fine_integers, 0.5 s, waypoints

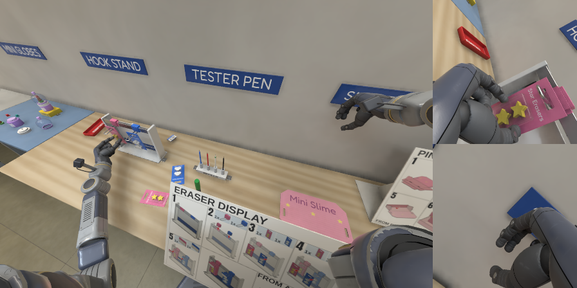R 453 -442 320, 32 -8 -94, 91 -23 33, 27, tips 16 26 124, 23 67 126, 7 67 125, -10 40 66, -21 39 59. L 650 434 120, 89 -45 11, -46 -89 9, 22, tips 15 -22 124, 15 -72 125, 7 -45 63, -10 -42 56, -22 -42 51. Base. Camera 114 -7 597, 70 -6 -71, -8 -100 0
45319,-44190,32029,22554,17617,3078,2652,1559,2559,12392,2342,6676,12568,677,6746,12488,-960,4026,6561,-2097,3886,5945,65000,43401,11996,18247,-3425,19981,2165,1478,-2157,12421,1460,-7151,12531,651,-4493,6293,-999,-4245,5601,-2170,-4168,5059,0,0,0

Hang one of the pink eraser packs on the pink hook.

45284,-44179,32049,22555,17617,3079,2636,1563,2492,12364,2339,6670,12569,684,6752,12487,-963,4028,6538,-2161,3873,5944,65055,43279,11559,18303,-3514,19998,637,1478,-2957,12221,1660,-6251,12331,651,-4443,6357,-1055,-4196,5660,-2112,-4128,5080,4,-3,-1
